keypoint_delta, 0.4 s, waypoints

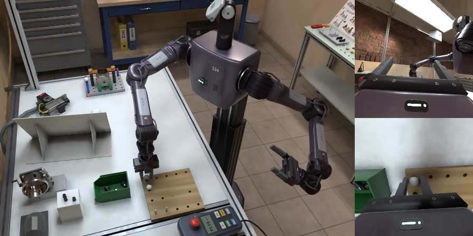R -107 1239 1006, -1 100 0, 95 0 30, 33. L 412 964 887, -81 -57 15, 19 0 98, 110. Base. Camera 1282, 2 65 76, 100 -3 0

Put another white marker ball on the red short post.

R500495500519500506480499494 L500500500500500500500500500 B500500500
